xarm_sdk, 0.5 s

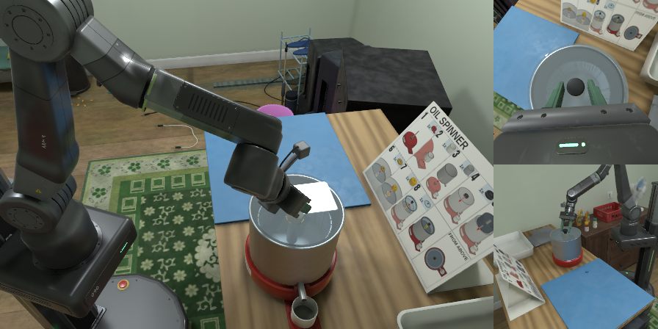R 590 172 1071, 31 52 -80, 85 -53 -1, 45. Base. Camera 649 -356 1688, -22 68 -70, 95 31 -1
arm.set_servo_cartesian([589.7, 172.0, 1071.2, -179.5, -37.0, 58.0])
arm.set_gripper_position(345)
base.move(0.0, 0.0, 0.0)

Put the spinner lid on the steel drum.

arm.set_servo_cartesian([584.8, 164.2, 1094.4, -179.5, -37.0, 58.0])
arm.set_gripper_position(369)
base.move(-0.1, 0.0, 0.0)
